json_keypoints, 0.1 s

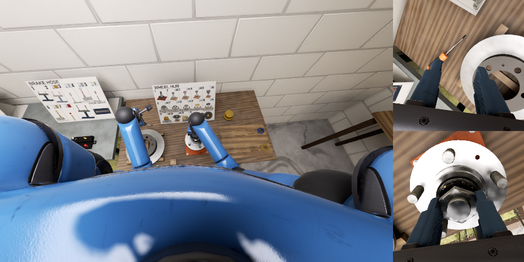R 386 30 142, -1 0 -100, -14 -99 0, 45. L 426 351 246, 39 15 -91, -77 -48 -41, 44. Base. Camera 89 5 917, 40 3 -92, 8 -100 0
{"right": {"points": [386.9, 29.6, 262.3, 391.0, 61.9, 142.3, 381.6, -2.8, 142.4]}, "left": {"points": [378.7, 332.1, 355.2, 400.7, 335.2, 233.0, 450.4, 366.3, 259.6]}, "base": [0.0, 0.0, 0.000]}

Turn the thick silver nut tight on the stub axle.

{"right": {"points": [386.1, 29.5, 262.1, 392.6, 56.8, 142.1, 378.2, 2.3, 142.1]}, "left": {"points": [378.5, 331.8, 355.4, 400.5, 334.8, 233.2, 450.2, 366.0, 259.9]}}
